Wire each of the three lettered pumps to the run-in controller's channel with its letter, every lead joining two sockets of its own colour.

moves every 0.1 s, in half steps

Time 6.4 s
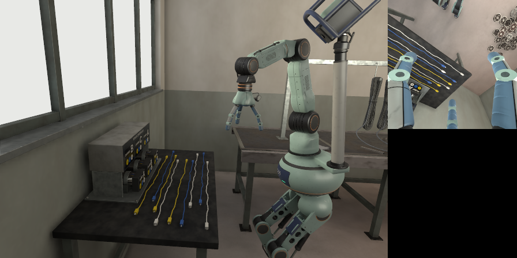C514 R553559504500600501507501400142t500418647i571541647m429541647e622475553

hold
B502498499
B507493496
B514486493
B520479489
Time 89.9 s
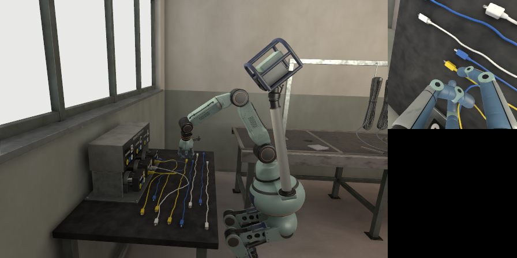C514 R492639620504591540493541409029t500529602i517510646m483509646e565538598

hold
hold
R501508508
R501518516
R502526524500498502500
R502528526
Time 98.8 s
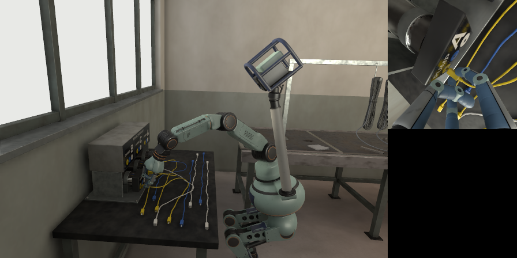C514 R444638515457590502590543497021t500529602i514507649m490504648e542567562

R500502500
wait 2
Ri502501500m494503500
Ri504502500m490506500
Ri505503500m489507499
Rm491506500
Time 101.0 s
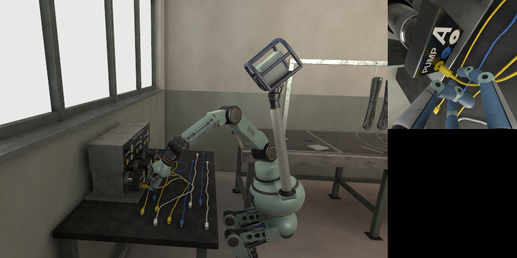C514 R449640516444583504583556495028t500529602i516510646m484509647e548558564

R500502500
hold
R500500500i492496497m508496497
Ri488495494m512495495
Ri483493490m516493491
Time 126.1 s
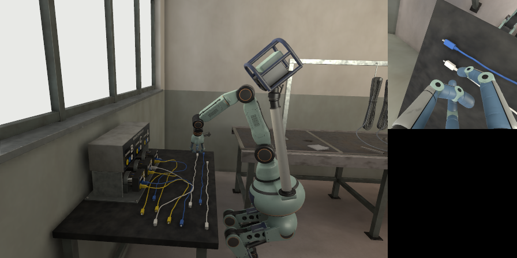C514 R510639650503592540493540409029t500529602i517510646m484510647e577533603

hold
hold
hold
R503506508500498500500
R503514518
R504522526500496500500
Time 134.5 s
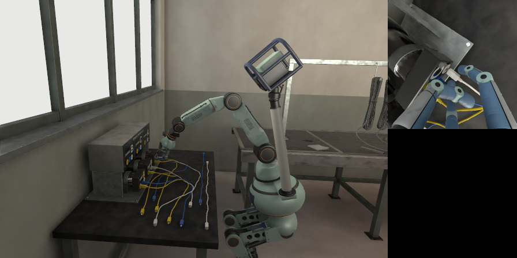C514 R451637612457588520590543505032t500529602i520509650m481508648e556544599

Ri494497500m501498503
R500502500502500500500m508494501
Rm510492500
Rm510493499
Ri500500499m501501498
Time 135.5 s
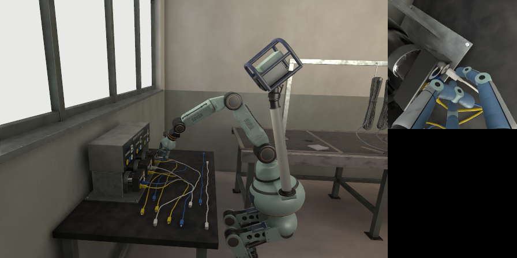C514 R452638612455587521589545505029t500529602i515508648m481511649e557543599

R518506505501504516500m504493499
R520510505499504516500i500501499m502498499
R516510503499502512500i501501498m501501499
R510508501501502508500
R504504500m499502499
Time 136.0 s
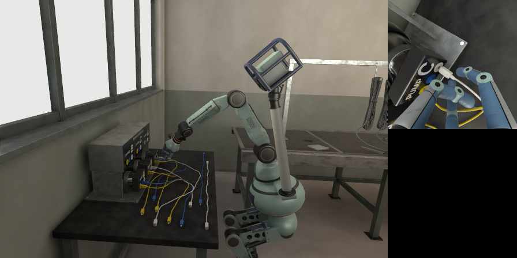C514 R456640613446581523584555503027t500529602i516509647m484508647e562540599

R502502500500500502500
hold
hold
Ri491495500m509496501
Ri488493497m513494498
hold
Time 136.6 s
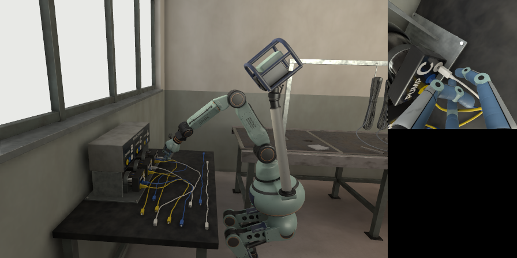C514 R456640613446581522583555503019t500529602i510506647m489506647e562540599

Rm508495496
Ri490496496m511494494
Ri485494493m515492491
Ri481494490m519491488
Ri478494487m522490485
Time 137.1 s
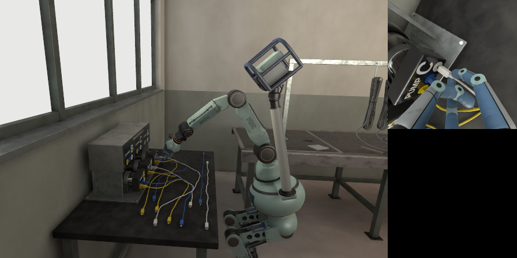C514 R456640613446581522583555503014t500529602i508502646m492503646e562540599

Ri476495485m523492484
Ri475496484m524493484
hold
hold
R494500498
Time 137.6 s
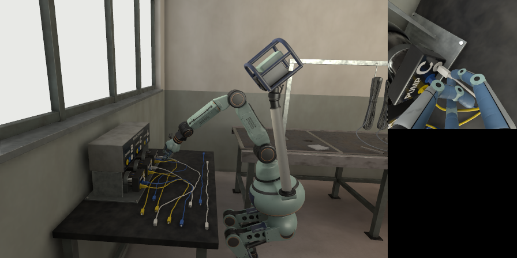C514 R456640613446581522584555503013t500529602i507501645m492502645e562540599

R492502497
R488502497
R482500497
R478498497
R474498500
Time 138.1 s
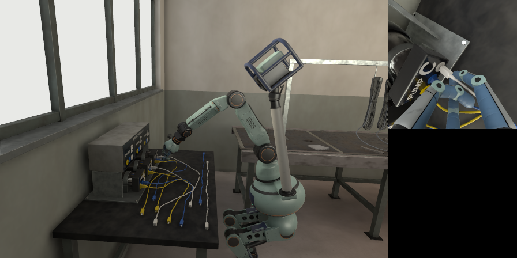C514 R454640612446581523584555503012t500529602i505506645m498506643e560541599

R472498500i499497499m497495502
R470500502m495491502
R474500502500500498500m493483502
R482500501500500496500i492488494m496480500
R492498501499500490500i488482490m501477497
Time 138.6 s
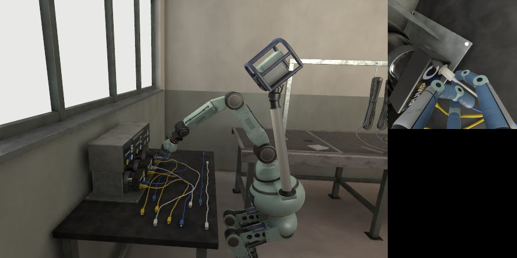C514 R452640612450583523586551503019t500529602i508509648m495510647e558542599

R496498500497498484500i488481489m505475492
R494498498497498484500m508474487
R494496498499500488500m505476488
R492492497500500494500m503478488
hold
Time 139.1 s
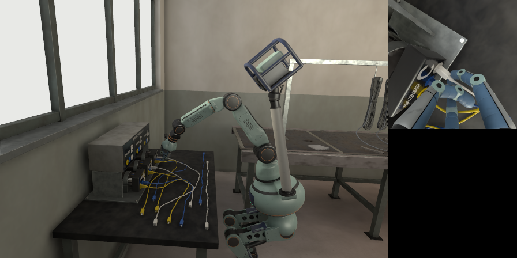C514 R454641612461589522592540502010t500529602i505500644m494500645e555544599

R488492499
hold
Ri508504502m491505501
Ri512507501m490506499
Ri511505499m489506499
Ri513502499m488504499
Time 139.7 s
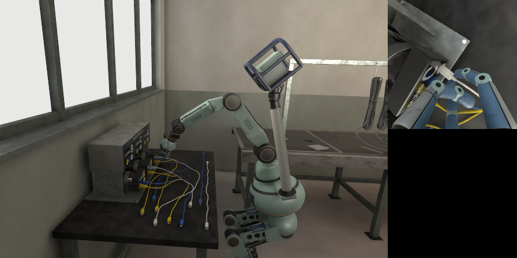C514 R452640612459589521591541502023t500529602i513507645m487506644e555544599

Ri516502500m492502502
Ri507503502m496501503
Ri498502502m499502503
Ri493501502
Ri494500501m499502502
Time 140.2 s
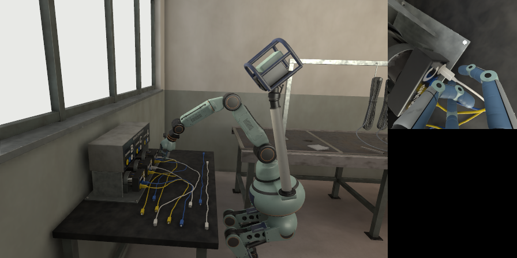C514 R452640612459589521591541502030t500529602i521509646m485508645e555544599

hold
Ri498500500
hold
hold
R504494498
R508488499
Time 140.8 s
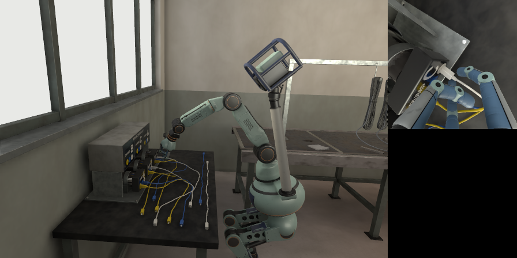C514 R453640612459589521591541502027t500529602i517509647m485508646e556544599

R514476501
R520466503500504500500
R529466510498512500500
R537474518498518500500
R546484527496526500500
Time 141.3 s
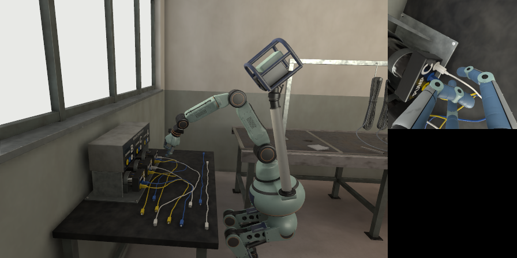C514 R460632615461589524591542493029t500529602i517509647m484509647e563539599

R552490535496532500500
R555494539496534500500
R553496539496536500500
R553498539496538500500
R555498539496538500500
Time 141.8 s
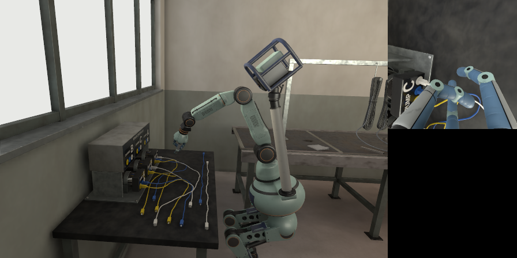C514 R475631625470590532583541462029t500529602i517509647m484509647e571535600

R557500540496536502500
R555500539496536502500
R555500539496536502500
R555502539496536502500
R557504538496538502500
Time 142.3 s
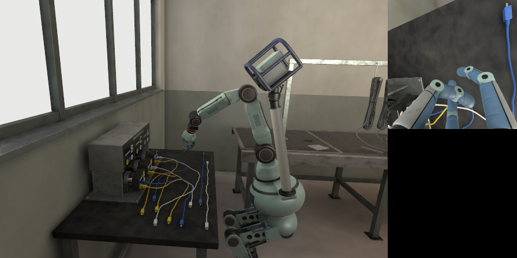C514 R491631636478590537564542435029t500529602i517509647m484509647e579532600

R557504538496538502500
R555504539498536502500
R555504539498536502500
R557504538498536502500
R557504538498538504500
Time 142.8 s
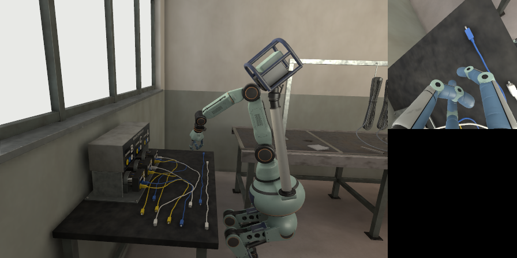C514 R506632646489591540536541417029t500529602i517509647m484509647e584530600

R557504538498538504500
R555506537498536504500
R550508533498534504500
R546514529498534502500
R532518524500532502500
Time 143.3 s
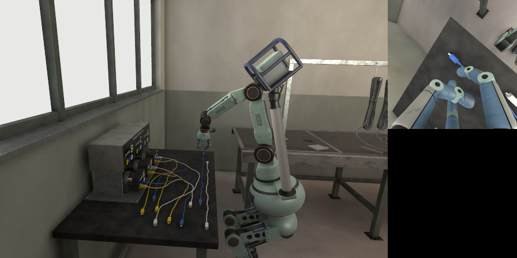C514 R520635655499591541505541409029t500529602i517509647m484509647e587529600

R521524517500526502500
R511522507500518502500
R504516502500512502500
R500508500
hold
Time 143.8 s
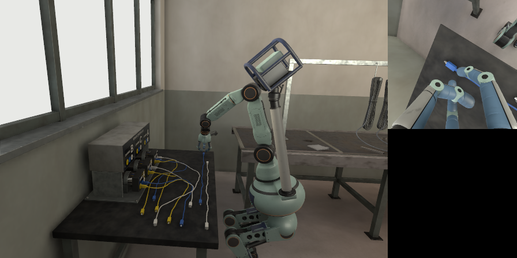C514 R522639657502591541493541409029t500529602i517509647m484509647e584530601

hold
hold
hold
R500508506
R501516514
R501526522500498498500
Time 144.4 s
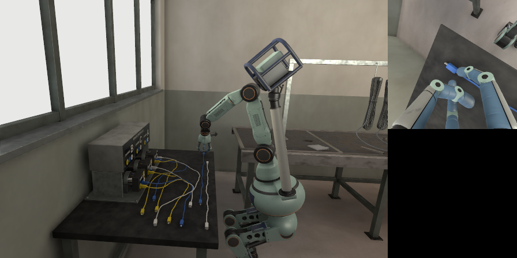C514 R523641659503591541494541409029t500529602i517509647m484509647e583530602

R500528524
R499524518
R501518510
R502514504
R500508502
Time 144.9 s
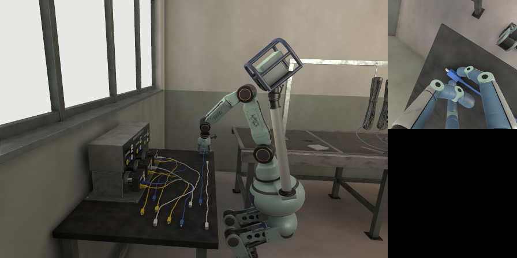C514 R523647662503591541494541409029t500529602i517509647m484509647e578532604

hold
hold
R500500500
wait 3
Ri492496500m509495500
Ri487493498m513493498
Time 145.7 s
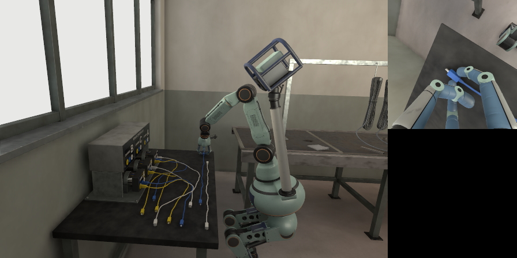C514 R523647662503591541494541409027t500529602i516509647m485509647e578532604

hold
Ri485492494m513493494
Ri481493491m516494492
Ri481495492
Ri483497493m517498493
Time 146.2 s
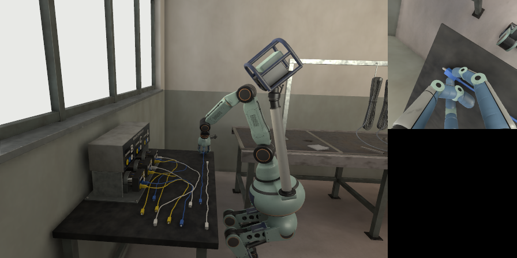C514 R523647662503591541494541409019t500529602i511502647m487501648e578532604

Ri484498493
hold
hold
R500494500
R498486498500498500500
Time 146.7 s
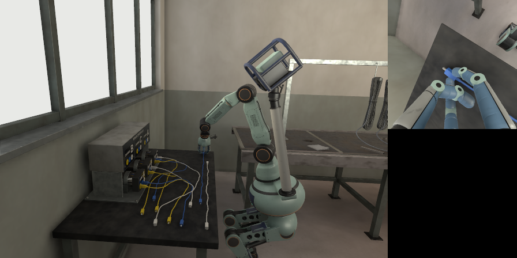C514 R523646662503591541495541409019t500529602i511502648m487502648e578532604

R491470493500494500500
R483452487500488500500
R471436480500480500500
R460426473500474500500
R449424463500470500500
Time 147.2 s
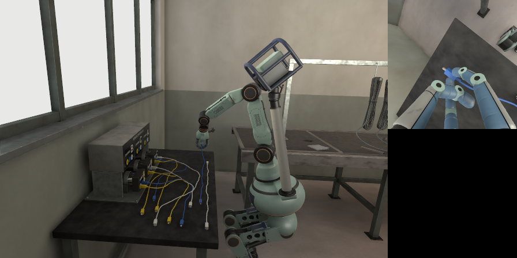C514 R516633658497591541508541409019t500529602i511502648m487502648e585530601

R443426458500468500500
R439432452500468500500
R436436448500468500500
R438444442500466502500
R442454438500466502500
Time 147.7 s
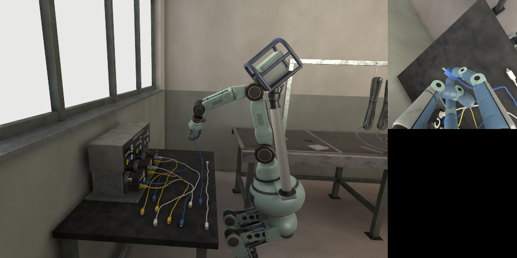C514 R500615644485591538535541416019t500529602i511502648m487502648e589529599

R449470427500468500500
R456484415498468500500
R464496406498468500500
R466504402500466502500
R465508400500466502500
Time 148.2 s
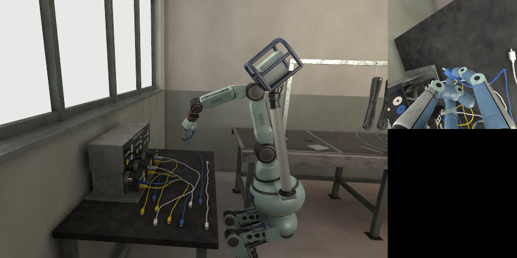C514 R488610621474591533558542430019t500529602i511502648m487502648e588529599

R467508400498466500500
R466512402498468500500
R464518404498468500500
R460526408498466502500
R458536415498466502500
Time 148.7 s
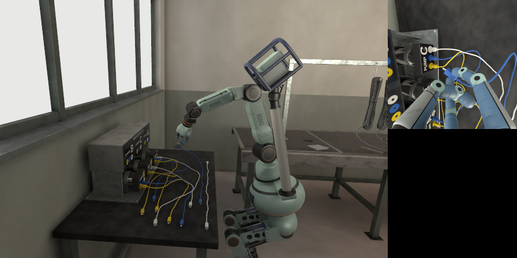C514 R478615595465591523577542451019t500529602i511502648m487502648e581531597

R456542417500466500500
R454544417500468500500
R454546417498468502500
R455546423498468502500
R455548433498468502500
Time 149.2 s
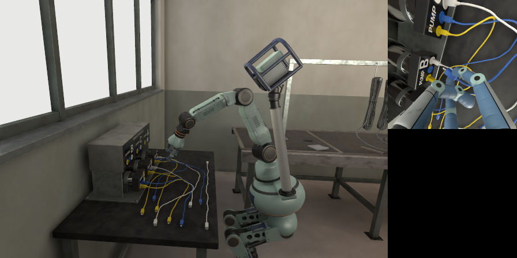C514 R465626572460591512588542476019t500529602i511502648m487502648e567537591

R456548447498470500500
R460544469498476500500
R463536486500484502500
R468524496500490502500
R474514500
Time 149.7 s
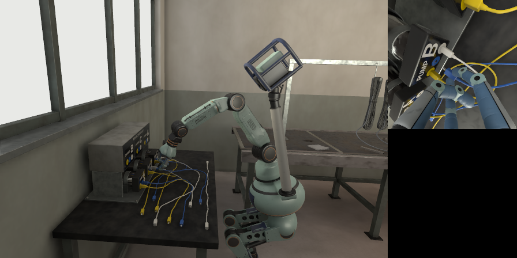C514 R455637564458591503591542494019t500529602i511502648m487502648e556544588

R482506501
R490500501
R496500502
hold
R500500500
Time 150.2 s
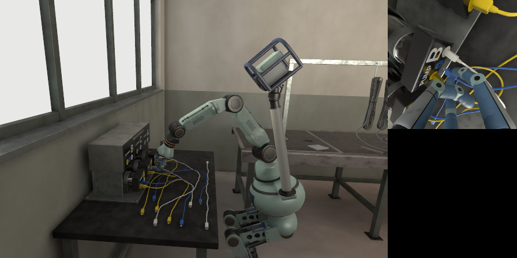C514 R452638564458591503591542494019t500529602i511502648m487502648e554546587

R500500500500498500500
hold
hold
hold
R504490500
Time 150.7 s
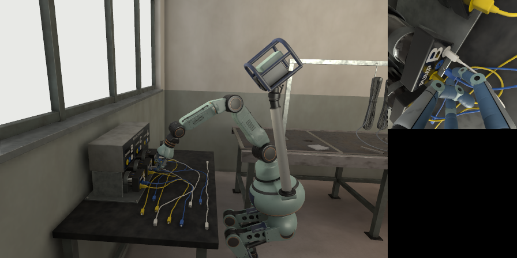C514 R452638564458591503591542495019t500529602i511502648m487502648e554546587

R510480499
R518468505500502500500
R525462514500506500500
R530470536500516500500
R534482560500524500500
